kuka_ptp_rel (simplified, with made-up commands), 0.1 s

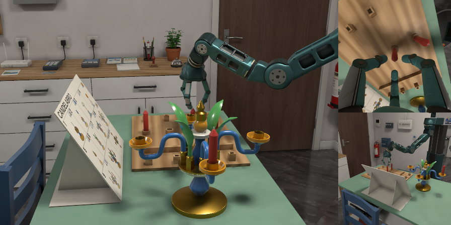R joints 0 49 68 -22 -83 -149, 667 -44 129, 0 0 -100, -82 58 0, 40, tips 0 -28 153, 24 14 152, -25 14 152. Torso joints 716. Base. Camera 276 1297 571, 32 -89 -32, -94 -34 -1

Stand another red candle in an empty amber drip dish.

PTP_REL {A1 -0.06, A2 -0.76, A3 -0.88, A4 -0.11, A5 1.50, A6 0.67}
GRIP(40.2)
